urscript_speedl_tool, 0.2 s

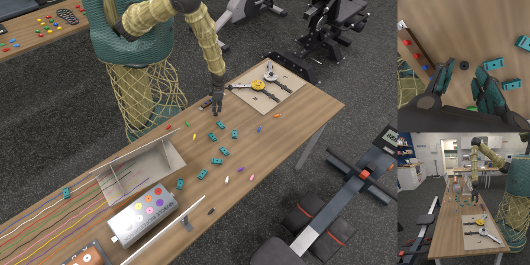R 108 1152 1081, 0 100 1, -3 0 -100, 46. Base. Camera 1232, 0 79 61, 100 0 0

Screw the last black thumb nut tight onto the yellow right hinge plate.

speedl(in_tool([-0.001, 0.001, 0.046, 0.00, 0.01, -0.02]), a=5)
rq_move(149)
set_base([0.000, 0.000, 0.00])
